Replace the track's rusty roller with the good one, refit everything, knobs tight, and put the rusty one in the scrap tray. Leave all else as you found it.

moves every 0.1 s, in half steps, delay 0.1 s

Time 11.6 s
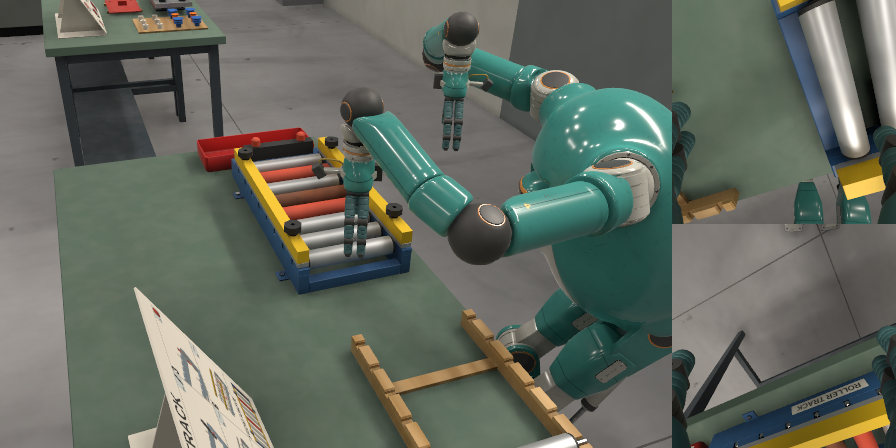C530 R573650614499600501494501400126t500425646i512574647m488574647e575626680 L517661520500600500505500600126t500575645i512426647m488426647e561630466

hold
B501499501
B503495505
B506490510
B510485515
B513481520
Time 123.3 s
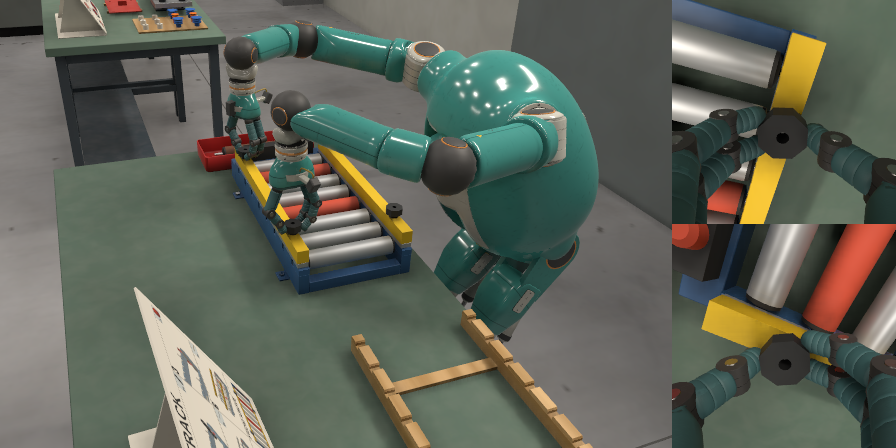C530 R454668619500600500559500420024t500478644i512520646m488520646e485620686 L487668534500600500408500462024t500521644i512479646m488480645e552620500

R502496499500602500500 L499498503503602501500t500473487i500523491m500520492
R502498499500604500500e502488499 L498498501500604500500
R502498499501604502500 L498498501501604502500
R500498500501604502500 L498498501501604502500
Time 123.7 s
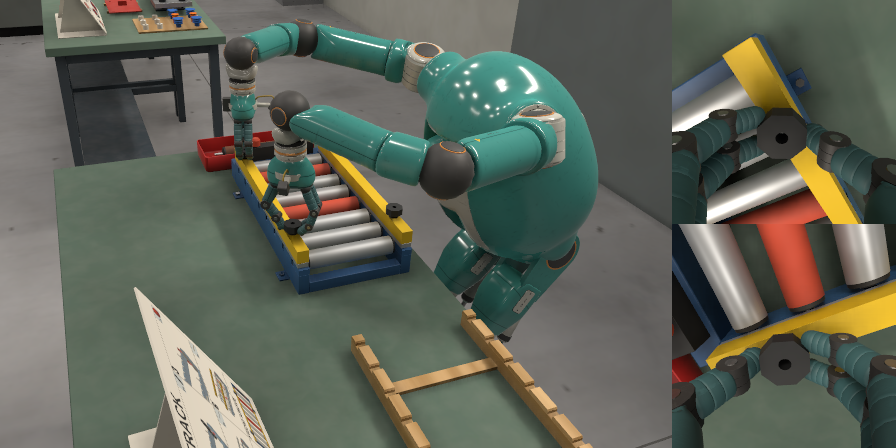C530 R455667619500600500485500401024t500478644i512520646m488520646e485619686 L487668534501600500407501538024t500521644i512479646m488480645e552621500

R500498500500602500500 L498498501501604502500
R500498500500604500500 L498498501501604502500
R500498500500604500500e501488497 L497498499501604502500
R500498500500604500500 L496498500501604502500
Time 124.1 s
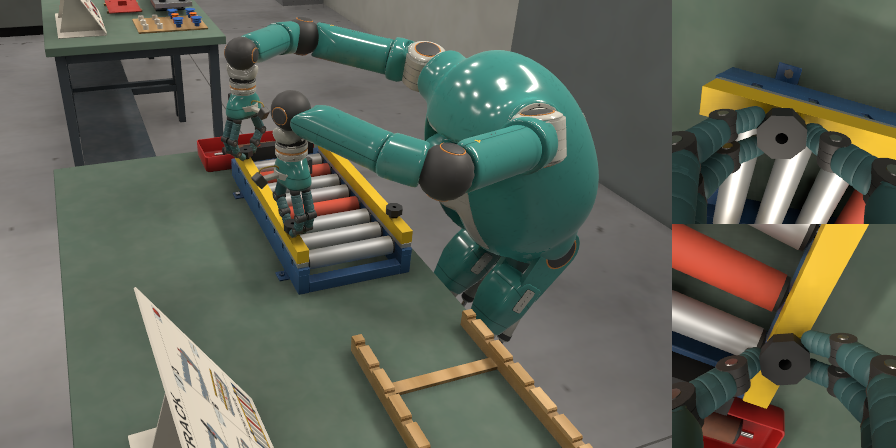C530 R455668619500600500427500432024t500478644i512520646m488520646e485619686 L487668534500600500452500587024t500521644i512479646m488480645e552622500

R500498500500604500500 L496498500501604502500
R500498500500602500500 L496498500502602499500
R500498500500604500500e501488497 L496498500502604499500
R498498501500604500500 L494498501503604501500
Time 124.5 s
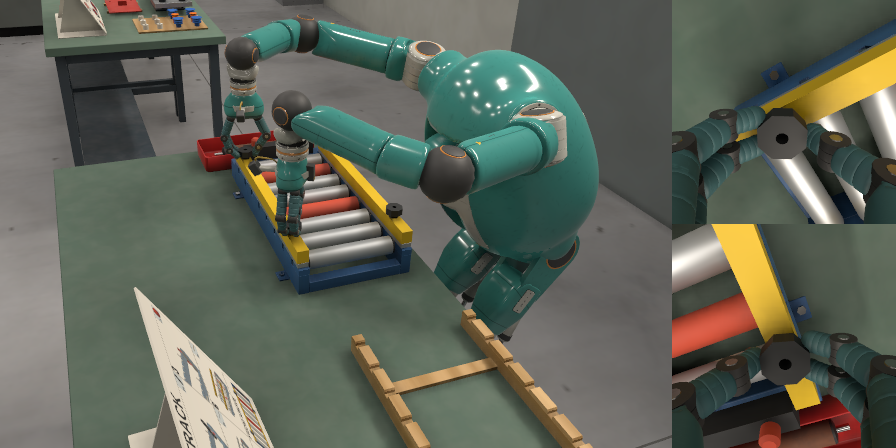C530 R455668618500600500400500503024t500479644i512520646m488520646e486617686 L487668534501600499528500596024t500521644i512479646m488480645e552623500

R498498501500604500500 L494498501501604502500
R498498501502602499500 L494498501501602502500
R498498501502602499500 L495498503503602501500
R499498503500604500500e501486502 L495498503503604501500
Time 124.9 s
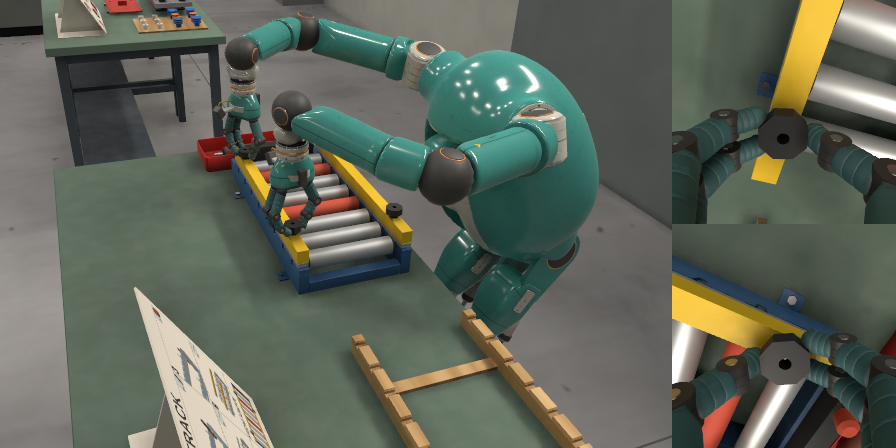C530 R455668618500600501439500579024t500478644i512520646m488520646e486616685 L487668533500600499592500540024t500522644i512480646m488481645e552624499

R501498502498604501500 L495498503502604499500e497498502
R501498502500596500500 L496498505500598500500
R499498503500558500500 L496498505501560502500
R501498502500522500500 L496498505501522502500
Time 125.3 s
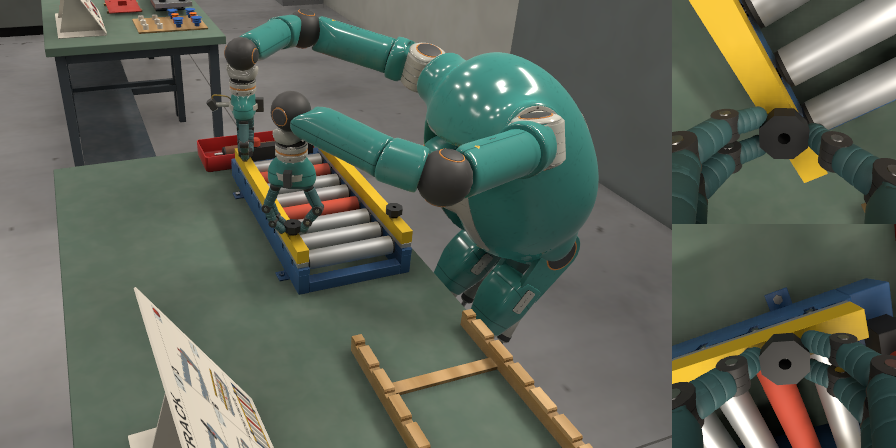C530 R455668618500600500500500600024t500478644i512520646m488520646e486614686 L487668533500600500597500475024t500522645i512480645m488481645e551624499

Li500521491m500518493
hold
L500500500500500500500
hold
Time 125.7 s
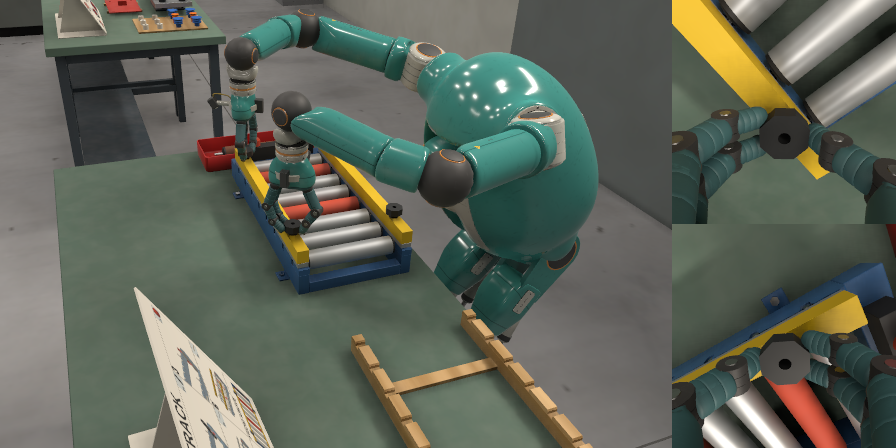C530 R455668618500600500510500600024t500478644i512520646m488520646e486614686 L487668533500600500594500466024t500522645i512480645m488481645e552624499

L499500503
hold
L500500500500500500500
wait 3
Rt500528487m500480492 Lt500473488i500520491m500517493
Rt500514495i500490497m500490497 L498498504500498500500t500487495i500510496m500508497
R501498502500496500500t500499500i500500501m500500501 L496498505500494500500t500501500i500500501m500500501
R501498502500490500500t500498500i500501500m500501500 L496498505500490500500t500501500i500499500m500499500
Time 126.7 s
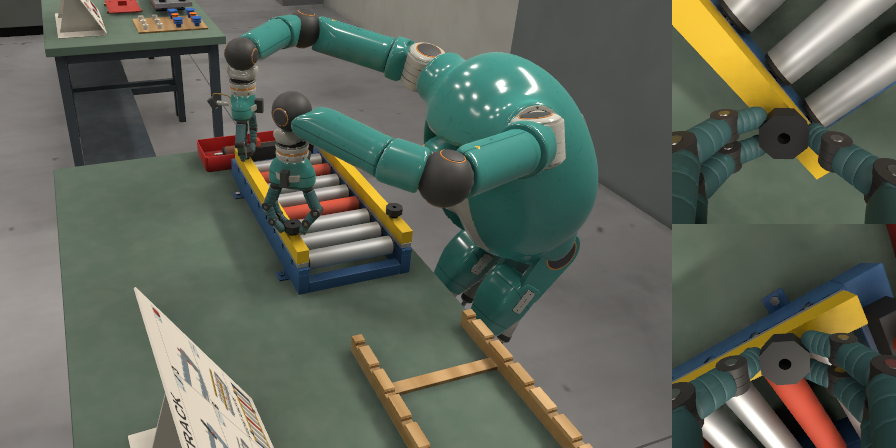C530 R455668618500600500510500600025t500478644i512520646m488520646e486614686 L487668533500600500594500466025t500523645i512480645m488481645e552624499

R501498502500480500500t500498500i500503500m500503500 L498498504500482500500t500501500i500497500m500497500
R501500502500448500500t500498499i500504499m500504499 L499498503500448500500t500502500i500496500m500496500
R500500500499414498500t500496500i500506500m500506500 L499498503500414500500i500496500m500496500
R500500500499400498500t500495500 L499500503500400500500t500501499
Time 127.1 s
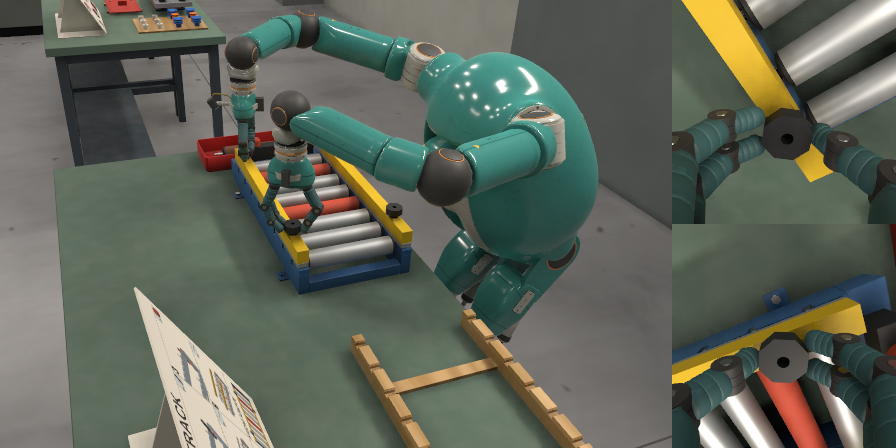C530 R455667619500600500480500598033t500474645i512524646m488524646e486615686 L487668534500600500600500495033t500528645i512477646m488478645e551624499

R500502500500398500500t500496501e498500497 L500500500500398500500
R500500500500398500500t500499501 L500500500498398501500i500498500m500498500
R500500500500396500500m500501500 L502500499498396501500t500501501i500497501m500497501
R500500500500398500500i500501500 L500500500500398500500m500496501
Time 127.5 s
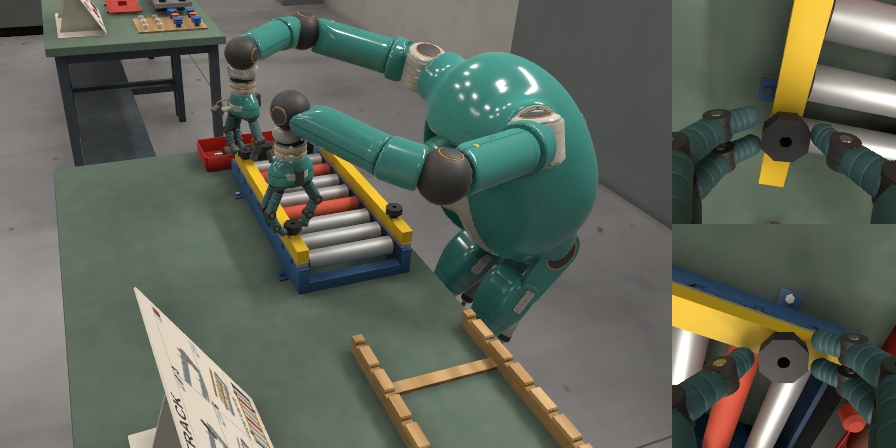C530 R455667619500600500424500564041t500470645i512528646m488527646e486615686 L486668534500600500581500558036t500528644i512475646m488476645e551623500

R500500500500396500500 L500500500500396500500t500501501
R500500500500396500500e499500498 L500500500500396500500i500499500
R500500500500398500500 L500500500500398500500
R500498500500398500500 L500500500500398500500i500499500e502492499
